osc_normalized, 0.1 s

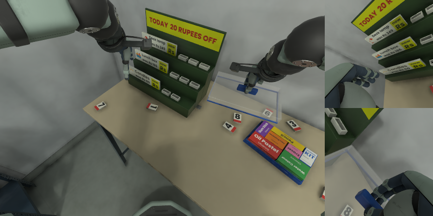R 470 -296 224, 0 0 -100, 88 -47 0, 9, tips 12 28 104, 19 49 105, 5 49 105, -9 36 47. L 525 88 279, 0 0 -100, -100 0 0, 81, tips 13 10 103, 18 -89 104, 3 -89 105, -11 -90 102. Base. Camera 128 -4 568, 62 -2 -79, -4 -100 0

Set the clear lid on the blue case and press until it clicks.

[0.029, -0.033, -0.140, 0.005, 0.003, -0.020, 1.00, 0.000, 0.000, 0.000, 0.000, 0.000, 0.000, 0.000, 0.000, 0.000, 0.000, 0.000, 0.000, 0.000, 0.000, 0.000, 0.000, 0.000, 0.000, -1.00, 0.000, 0.000, 0.000, 0.000, 0.000, 0.000, 0.000, 0.000, 0.000, 0.000, 0.000, 0.000, 0.000, 0.000, 0.000]
